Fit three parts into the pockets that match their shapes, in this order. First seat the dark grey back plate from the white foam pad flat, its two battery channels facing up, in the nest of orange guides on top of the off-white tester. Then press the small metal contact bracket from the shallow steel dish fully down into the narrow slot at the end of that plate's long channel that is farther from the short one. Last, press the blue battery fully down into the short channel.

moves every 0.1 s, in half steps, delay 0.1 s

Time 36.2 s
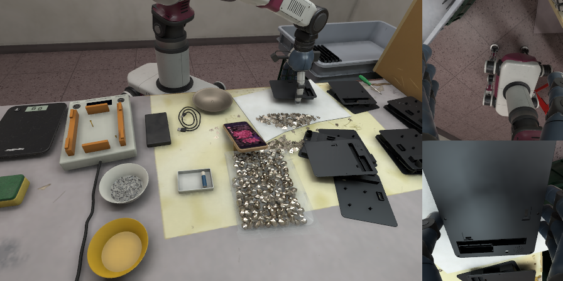C546 R577615430509600502498498600112t500433645i523562647m500563647r477562647e505526398 L582543497500600500445500417126t500576645i523426647m500426647r477426647e582496576

hold
hold
hold
hold
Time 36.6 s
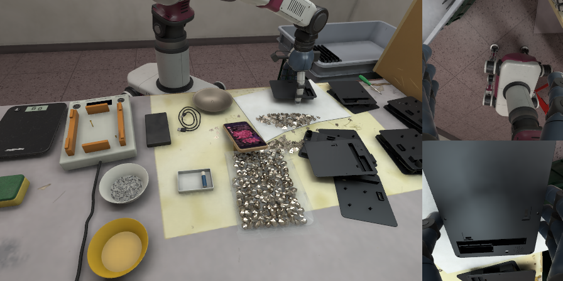C546 R577615430509600502498498600112t500433645i523562647m500563647r477562647e505526398 L582543497500600500445500417126t500576645i523426647m500426647r477426647e582496576

hold
hold
hold
hold
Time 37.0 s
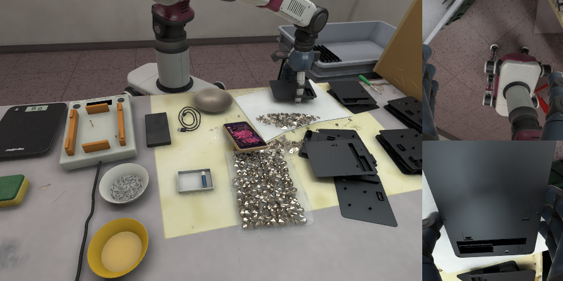C546 R577615430509600502498498600112t500433645i523562647m500563647r477562647e505526398 L582543497500600500445500417126t500576645i523426647m500426647r477426647e582496576

hold
hold
hold
hold
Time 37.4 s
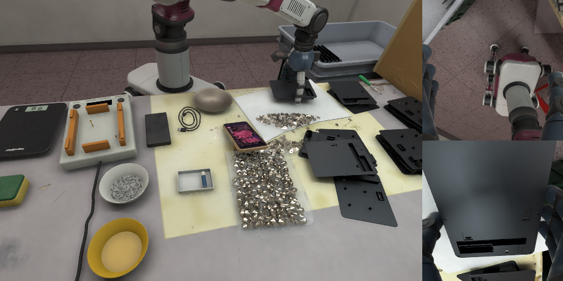C546 R577615430509600502498498600112t500433645i523562647m500563647r477562647e505526398 L582543497500600500445500417126t500576645i523426647m500426647r477426647e582496576

hold
hold
hold
hold
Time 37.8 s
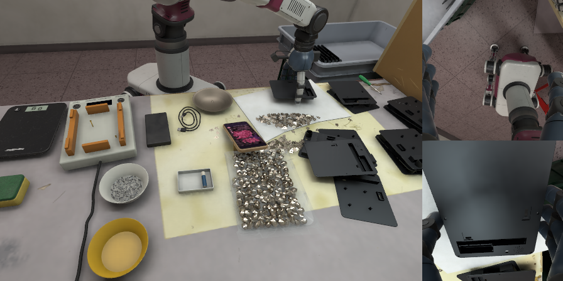C546 R577615430509600502498498600112t500433645i523562647m500563647r477562647e505526398 L582543497500600500445500417126t500576645i523426647m500426647r477426647e582496576

R498492500
R496484498
R490476493
R481470487
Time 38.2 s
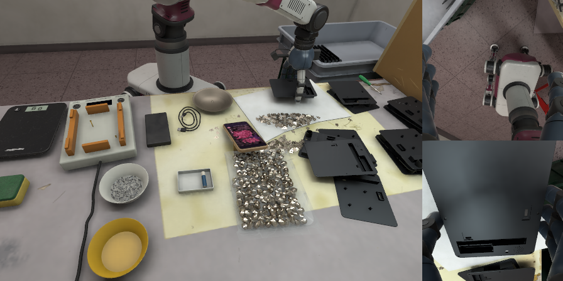C546 R576612430509600502498498600112t500433645i523562647m500563647r477562647e504524397 L582543497500600500445500417126t500576645i523426647m500426647r477426647e582496576

R469462480
R456460473
R442462462500508502500
R429466455500518504500
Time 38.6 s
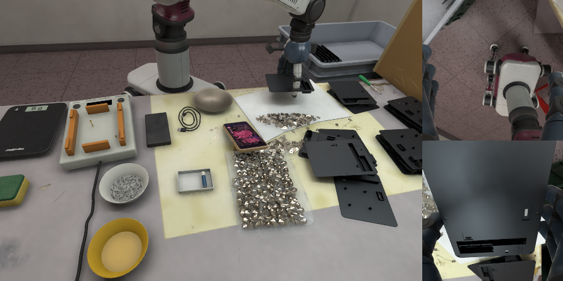C546 R565603423509600502502498600112t500433645i523562647m500563647r477562647e495517390 L582543497500600500445500417126t500576645i523426647m500426647r477426647e582496576

R423468451500522504500
R423470451500522502500
R421474451500522502500
R421478451500524504500
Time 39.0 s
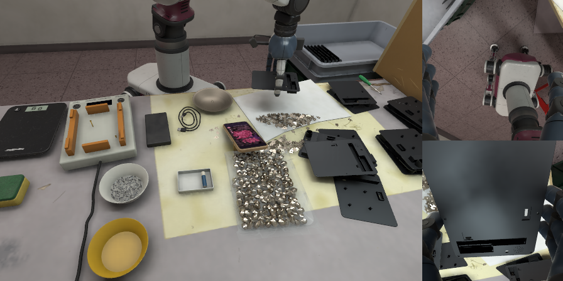C546 R551598414508600500515498599112t500433645i523562647m500563647r477562647e479511382 L582543497500600500445500417126t500576645i523426647m500426647r477426647e582496576

R419486453500524504500
R417492453502524504500e414502469
R415498453502524504500
R415500455500524504500
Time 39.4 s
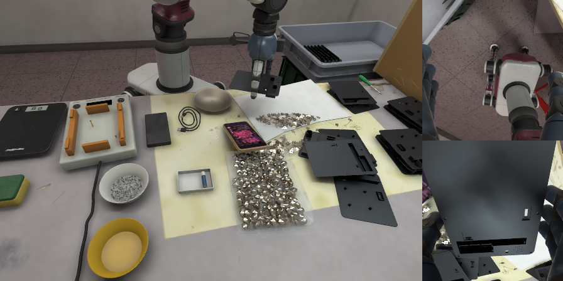C546 R534596404506600500532498595112t500433645i523562647m500563647r477562647e461511375 L582542497500600500445500417126t500576645i523426647m500426647r477426647e582496576

R415500457500522502500
R415500457500522502500
R415500455500524504500
R415500455500524504500
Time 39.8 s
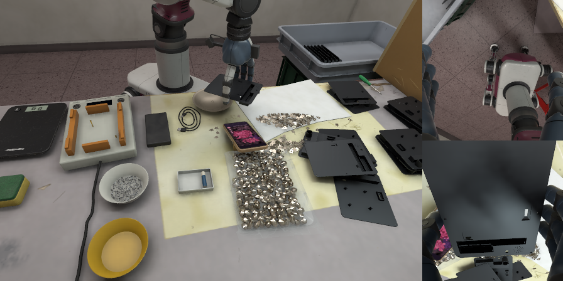C546 R516596395505600499547498588112t500433645i523562647m500563647r477562647e441513372 L582542497500600500445500417126t500576645i523426647m500426647r477426647e582496576

R415500455500524504500
R415500455500524504500
R415500457500524504500
R412500458500524504500
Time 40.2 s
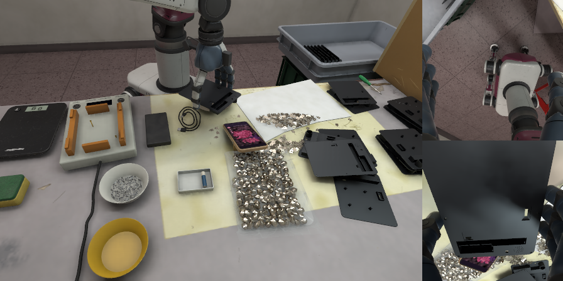C546 R498596386504600499562499579112t500433645i523562647m500563647r477562647e419521374 L582543497500600500445500417126t500576645i523426647m500426647r477426647e582496576

R412500462500524502500
R410502466502522502500
R408502470502522504500
R408500472500524504500e421584549
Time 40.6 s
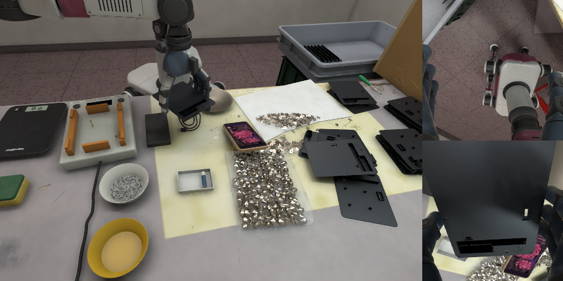C546 R480596379503600499574498568112t500433645i523562647m500563647r477562647e398539381 L582543497500600500445500417126t500576645i523426647m500426647r477426647e582496576

R407500474500524504500e424576557
R404500472500524504500e432562562
R406498472500524504500e438546562
R406500472500524504500e444536563
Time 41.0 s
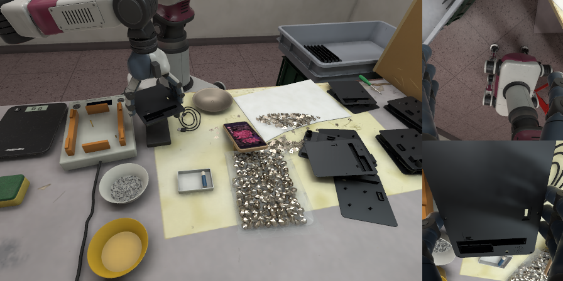C546 R460596374502600499584498554112t500433645i523562647m500563647r477562647e384553394 L582542497500600500445500417126t500576645i523426647m500426647r477426647e582496576

R407500474502524504500e448516559
R407500474502522504500e450502557
R411502474500520504500e454486555
R417504477500516504500e459478550
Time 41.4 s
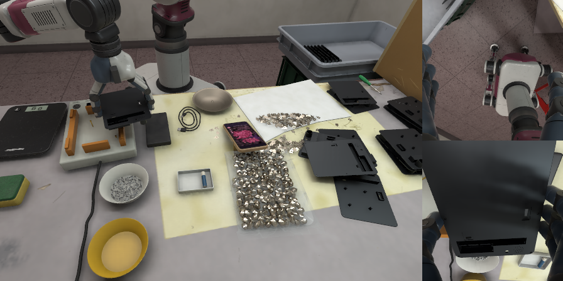C546 R439596369501600500592499539112t500433645i523562647m500563647r477562647e373555407 L582542497500600500445500417126t500576645i523426647m500426647r477426647e582495576

R427508479500510504500e467486544
R441510482e476498539
R451514487e482502531
R461518489
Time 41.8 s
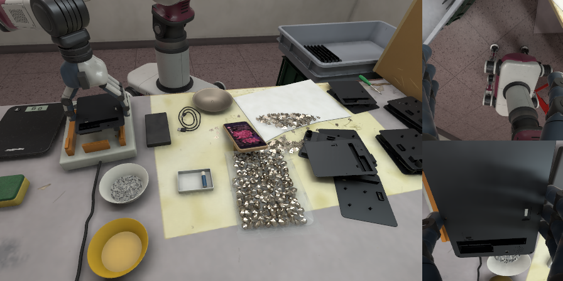C546 R429598366500600500593500536112t500433645i523562647m500563647r477562647e368553415 L582542497500600500445500417126t500576645i523426647m500426647r477426647e582496576

R476522493
R488524495
R496514498
hold
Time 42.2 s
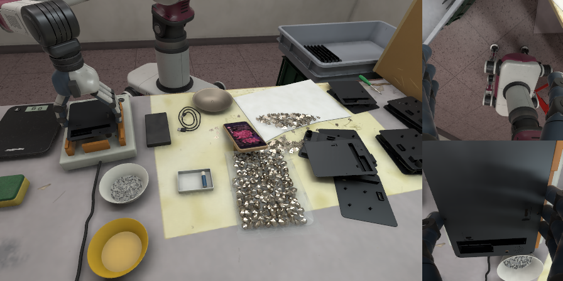C546 R425603364500600500593500536112t500433645i523562647m500563647r477562647e367554417 L582543497500600500445500417126t500576645i523426647m500426647r477426647e582496576

R500500502
hold
hold
hold
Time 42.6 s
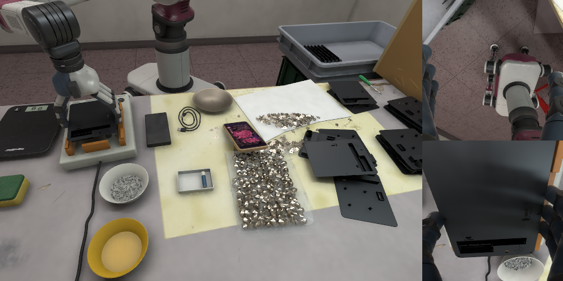C546 R425603365500600500593500536112t500433645i523562647m500563647r477562647e367554418 L582543497500600500445500417126t500576645i523426647m500426647r477426647e582496576

hold
hold
hold
R504504498500502498500
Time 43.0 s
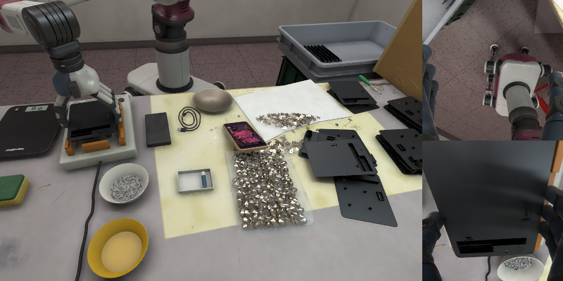C546 R425603365500600500593500536112t500433645i523562647m500563647r477562647e367554418 L582543497500600500445500417126t500576645i523426647m500426647r477426647e582496576

R508506497500506498500
R506508496
R502508498500502498500
R500506500
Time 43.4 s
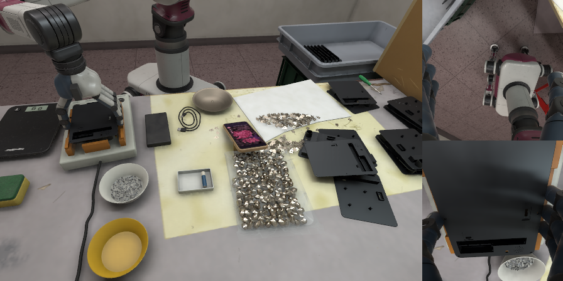C546 R426604364501600500594499534112t500433645i523562647m500563647r477562647e367554417 L582543497500600500445500417126t500576645i523426647m500426647r477426647e582496576

hold
hold
hold
hold
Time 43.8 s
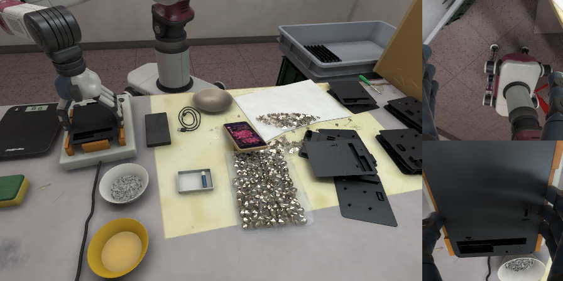C546 R426604364501600500594499534112t500433645i523562647m500563647r477562647e367554417 L582543497500600500445500417126t500576645i523426647m500426647r477426647e582496576

hold
hold
hold
hold
